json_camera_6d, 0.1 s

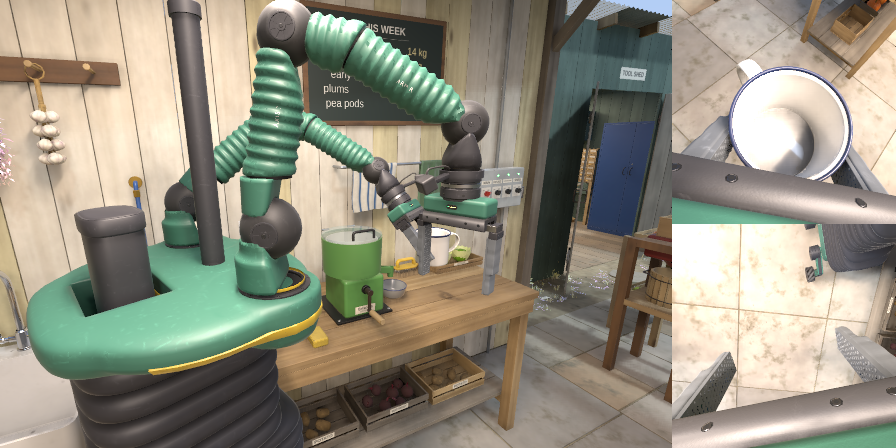R 211 93 604, 2 97 24, -69 -17 71, 110. L 250 70 862, 55 82 -16, -56 22 -80, 81. Base. Camera 1643, -2 -97 -25
{"right": {"position": [0.211, 0.093, 0.604], "rotation": [-0.726, 0.182, -0.663, -0.687, -0.165, 0.707], "gripper": 0.110}, "left": {"position": [0.250, 0.070, 0.862], "rotation": [0.620, -0.531, -0.578, -0.559, 0.217, -0.800], "gripper": 0.081}, "base": [0.000, 0.000, 0.000]}

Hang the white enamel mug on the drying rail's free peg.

{"right": {"position": [0.212, 0.094, 0.604], "rotation": [-0.726, 0.180, -0.664, -0.688, -0.167, 0.707], "gripper": 0.110}, "left": {"position": [0.251, 0.071, 0.862], "rotation": [0.622, -0.529, -0.578, -0.559, 0.216, -0.800], "gripper": 0.071}, "base": [-0.005, 0.012, -0.016]}
